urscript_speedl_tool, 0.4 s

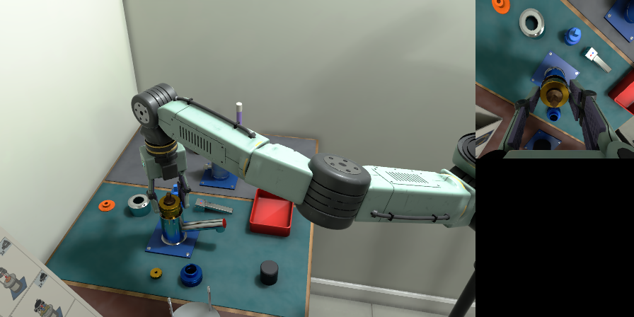R -154 638 674, 0 100 0, 91 0 42, 52. Camera 1583, 0 61 79, 100 0 0

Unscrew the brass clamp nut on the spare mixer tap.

speedl(in_tool([-0.002, 0.000, 0.000, 0.00, 0.00, 1.97]), a=5)
rq_move(135)
